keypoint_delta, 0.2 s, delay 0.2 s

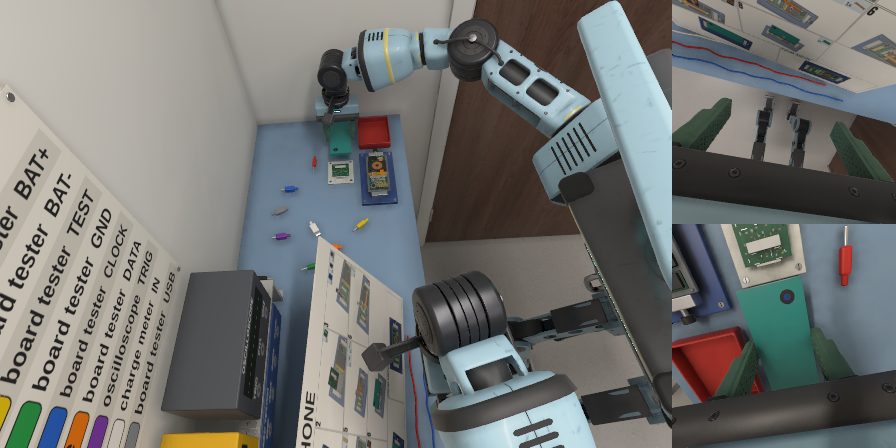R -55 754 790, 0 100 -1, -100 0 -1, 57. L 87 579 132, 0 100 0, -5 0 100, 110. Base. Camera 796, -7 83 55, 100 9 0

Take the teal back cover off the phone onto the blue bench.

R492530511489500501509499501 L500500500 B500500500
